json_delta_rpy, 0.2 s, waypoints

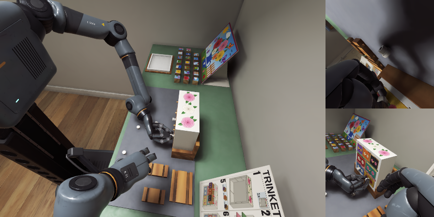R 454 -178 239, -20 37 -91, 88 48 1, 74, tips 17 1 124, 28 92 125, 6 92 125, -13 40 66. L 573 10 87, 98 -17 -5, 18 92 34, 6, tips 16 -36 123, 25 -60 124, 6 -57 124, -14 -43 56. Base. Camera 547 -357 719, -2 64 -77, 100 4 2

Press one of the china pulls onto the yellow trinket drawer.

{"right": {"position": {"x": -0.5, "y": 0.3, "z": 0.2}, "thumb": {"thumb_x": 0.2, "thumb_y": 0.7, "thumb_z": 0.0}, "index": {"index_x": 0.1, "index_y": 0.7, "index_z": 0.0}, "middle": {"middle_x": 0.0, "middle_y": 0.2, "middle_z": 0.0}, "ring": {"ring_x": -0.2, "ring_y": -0.3, "ring_z": -0.2}}, "left": {"position": {"x": -6.9, "y": 1.6, "z": -0.2}, "rotation": {"roll": 0.0, "pitch": 0.1, "yaw": 0.0}, "grip": 0.00, "thumb": {"thumb_x": 4.0, "thumb_y": -24.0, "thumb_z": -10.0}, "index": {"index_x": -1.0, "index_y": 17.0, "index_z": -7.0}, "middle": {"middle_x": 0.0, "middle_y": 10.0, "middle_z": -5.0}, "ring": {"ring_x": 0.1, "ring_y": 0.0, "ring_z": -0.1}}, "base": {"forward": 0.1, "left": 0.0, "turn_left": 0.0}}
